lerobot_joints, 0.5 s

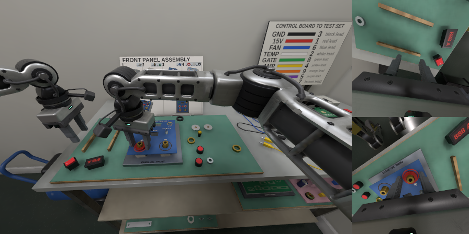R joints 95 -4 -89 81 -85 92 -79, 388 103 71, 0 0 -100, 28 96 0, 45. L joints 113 63 -111 100 -80 88 -50, 441 326 80, 0 0 -100, -100 -7 0, 47. Torso joints 330. Base. Camera 127 -4 377, 80 -4 -60, -4 -100 0
{"right_j1.pos": 95.1, "right_j2.pos": -4.1, "right_j3.pos": -88.8, "right_j4.pos": 81.0, "right_j5.pos": -85.0, "right_j6.pos": 91.7, "right_j7.pos": -78.7, "right_grip.pos": 41, "left_j1.pos": 112.6, "left_j2.pos": 62.6, "left_j3.pos": -110.8, "left_j4.pos": 100.2, "left_j5.pos": -80.0, "left_j6.pos": 87.6, "left_j7.pos": -50.4, "left_grip.pos": 43, "t1.pos": 330.0, "forward.pos": 0.0, "left.pos": 0.0, "turn_left.pos": 0.0}

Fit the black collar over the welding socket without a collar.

{"right_j1.pos": 98.0, "right_j2.pos": -1.7, "right_j3.pos": -86.3, "right_j4.pos": 78.0, "right_j5.pos": -82.8, "right_j6.pos": 95.1, "right_j7.pos": -84.5, "right_grip.pos": 41, "left_j1.pos": 112.6, "left_j2.pos": 62.5, "left_j3.pos": -110.8, "left_j4.pos": 100.1, "left_j5.pos": -79.9, "left_j6.pos": 87.6, "left_j7.pos": -50.4, "left_grip.pos": 43, "t1.pos": 330.0, "forward.pos": 0.0, "left.pos": 0.0, "turn_left.pos": 0.0}
